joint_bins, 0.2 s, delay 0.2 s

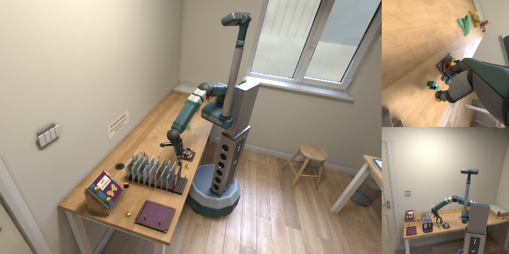R joints -94 66 65 78 148, 16 538 66, -32 4 -95, 49 -85 -20, 30, tips 15 24 125, 21 69 125, 4 70 125. Torso joints 701. Base. Camera -641 1326 967, 51 -67 -53, -76 -65 9

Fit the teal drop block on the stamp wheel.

128 129 128 127 128 81 128 128 128 128 128 128 128 128 128 128 128 128 128
